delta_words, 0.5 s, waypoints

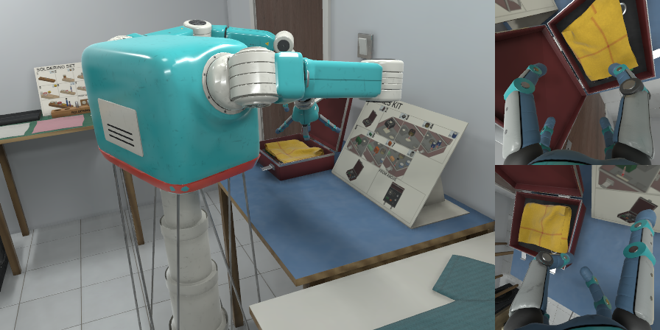R 157 442 1325, 11 88 46, -18 47 -86, 18, tips 0 -16 122, 94 0 111, 0 15 121, -93 0 111. L 157 392 1549, 23 97 11, -76 25 -60, 114, tips 0 64 124, 64 0 124, 0 -64 124, -64 0 124. Base. Camera 620, -3 37 93, 100 7 0

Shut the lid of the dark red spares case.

R right 0 open 2t500500501i501500499m500502502r497500497 L right 40 up 41 near 2 tipnear 2 ccw 14 tipright 14 close 23t500489500i487500500m500512500r511500500 B500500500
